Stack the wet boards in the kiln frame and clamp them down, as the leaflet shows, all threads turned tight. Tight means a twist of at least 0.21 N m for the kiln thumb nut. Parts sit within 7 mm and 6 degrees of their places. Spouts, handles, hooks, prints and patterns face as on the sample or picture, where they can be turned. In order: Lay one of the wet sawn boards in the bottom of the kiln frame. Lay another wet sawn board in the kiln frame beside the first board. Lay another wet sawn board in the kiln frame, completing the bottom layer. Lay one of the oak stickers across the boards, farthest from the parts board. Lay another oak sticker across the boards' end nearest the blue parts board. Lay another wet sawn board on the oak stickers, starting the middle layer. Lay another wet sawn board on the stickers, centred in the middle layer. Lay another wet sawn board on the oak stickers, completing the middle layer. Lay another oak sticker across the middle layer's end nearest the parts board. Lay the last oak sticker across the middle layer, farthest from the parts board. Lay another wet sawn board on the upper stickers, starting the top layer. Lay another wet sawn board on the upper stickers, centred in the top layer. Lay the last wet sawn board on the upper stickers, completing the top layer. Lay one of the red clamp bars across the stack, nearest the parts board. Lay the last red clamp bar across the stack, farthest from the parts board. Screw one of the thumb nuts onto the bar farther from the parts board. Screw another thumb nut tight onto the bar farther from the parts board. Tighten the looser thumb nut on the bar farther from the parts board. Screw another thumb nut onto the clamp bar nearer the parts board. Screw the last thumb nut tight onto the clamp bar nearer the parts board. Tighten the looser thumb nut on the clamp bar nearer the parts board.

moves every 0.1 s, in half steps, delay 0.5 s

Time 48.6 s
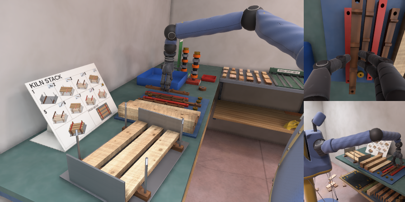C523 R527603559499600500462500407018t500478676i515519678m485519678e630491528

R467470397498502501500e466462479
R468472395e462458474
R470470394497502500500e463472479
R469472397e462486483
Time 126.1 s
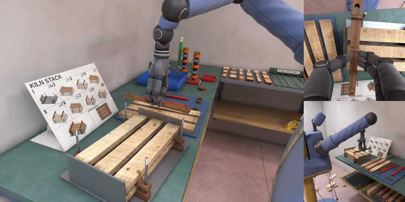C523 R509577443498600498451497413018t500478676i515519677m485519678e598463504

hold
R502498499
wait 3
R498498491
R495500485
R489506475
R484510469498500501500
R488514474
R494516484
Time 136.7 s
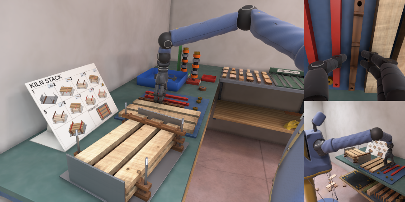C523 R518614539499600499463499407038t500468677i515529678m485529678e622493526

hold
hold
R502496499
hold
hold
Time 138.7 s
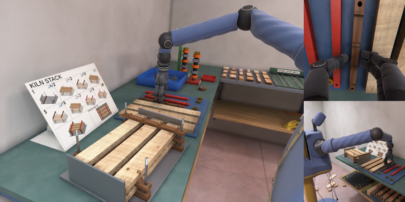C523 R519614539499600499461499408032t500472676i515527678m485527678e622493527

R500504497t500501501i500498501m500498501
Rt500497501i500497501m500497501
R500506497
Ri500496500m500495500
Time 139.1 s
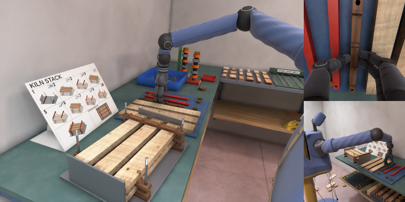C523 R518616539500600499460499408024t500477675i515523677m485523677e622494527

Rt500501500i500501500m500499500
Rt500509498i500496499m500494498
Rt500517494i500490496m500489495
Rt500522491i500485494m500484493
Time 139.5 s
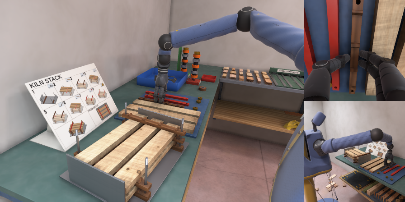C523 R518617539499600498460498408023t500475676i515521678m485521678e622495527

R502498496i500485494
R500492494i500485494m500484494
R498476491t500520492
R497460484
R493448467e495474491
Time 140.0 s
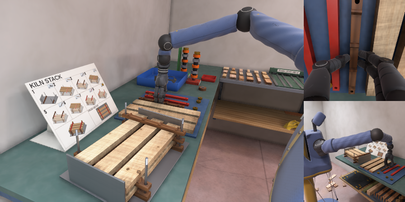C523 R518617539499600499460499408019t500477676i515519677m485519678e622495527

R487444448
R480448428500502500500
R474454412
R472458403e471480485
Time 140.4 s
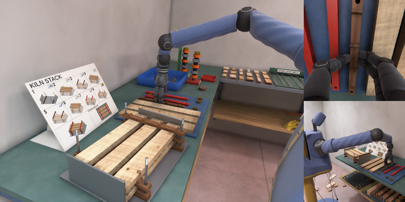C523 R518614538499600499460499408018t500478675i515519677m485518677e622493527

R472460400499502498500e466478482
R471458399e464480483
R471458399e463480482
R474460399498502501500e462480480
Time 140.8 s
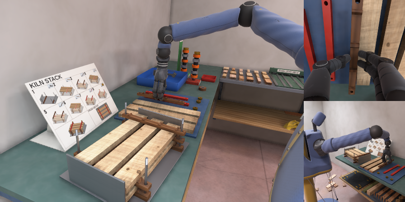C523 R515604526499600500460499409018t500478675i515519677m485518677e620487524

R472462397e461464470
R472460400e456450461
R471458399e455460463
R472458400497502500500e456474467
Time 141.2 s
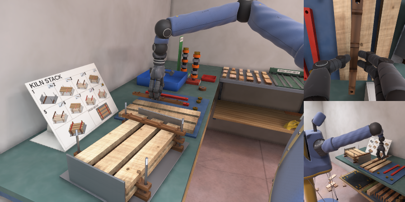C523 R509596505499600500459499409018t500478675i515519677m485518677e613481520

R472462400e455482470
R471462399497502500500e453482467
R471464396497504500500e450484466
R469468397498504501500e449488465
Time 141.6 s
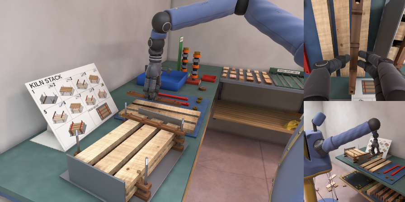C523 R503588483499600500458499409018t500478675i515519677m485518677e604471512

R469474397498504501500e446492465
R468482395497504500500e441498461
R467488394497504500500e438500458
R467494394e437502454
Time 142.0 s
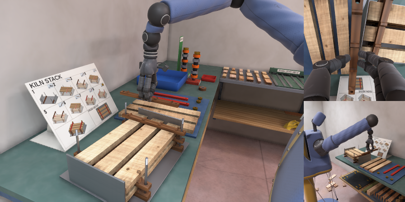C523 R497580462499600499456498410018t500478675i515519677m485518677e594466504

R467498394e436504453
R466500392e434506448
R466500392498502501500e435508445
R467500391e435508443
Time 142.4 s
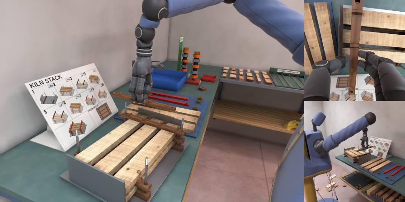C523 R491576440499600498453498412018t500478675i515519677m485518677e582464495

R468500393e438508440
R469500397e441508437
R470500404
R475498419
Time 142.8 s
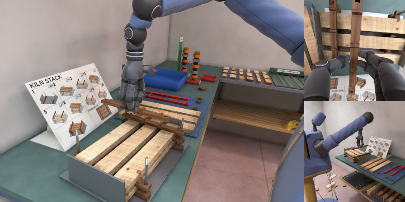C523 R484576417499600498453497412018t500478675i515519677m485518677e568464482

R481498438500502500500
R489498462
R496498480498500501500
R499498493
